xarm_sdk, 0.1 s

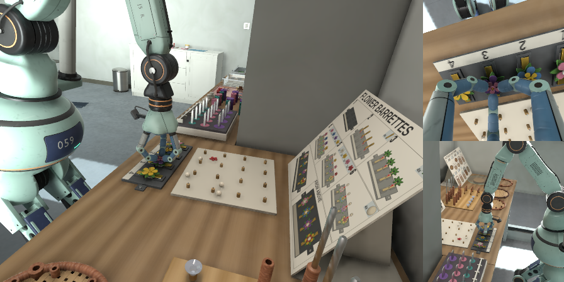R 356 3 29, 1 0 -100, 69 72 0, 18, tips 0 -18 132, 15 8 132, -14 7 132. Base. Camera 626 -591 383, -19 89 -41, 97 25 8
arm.set_servo_cartesian([356.1, 3.2, 29.1, 179.7, 0.6, 136.4])
arm.set_gripper_position(108)
arm.move_thumb(0.0, -18.4, 132.3)
arm.move_index(15.0, 8.2, 132.2)
arm.move_middle(-13.8, 7.3, 132.3)
base.move(0.0, 0.0, 0.0)

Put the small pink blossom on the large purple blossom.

arm.set_servo_cartesian([356.0, 3.2, 29.3, 179.7, 0.6, 136.4])
arm.set_gripper_position(99)
arm.move_thumb(0.0, -18.4, 131.8)
arm.move_index(15.0, 8.2, 131.7)
arm.move_middle(-14.3, 7.3, 132.3)
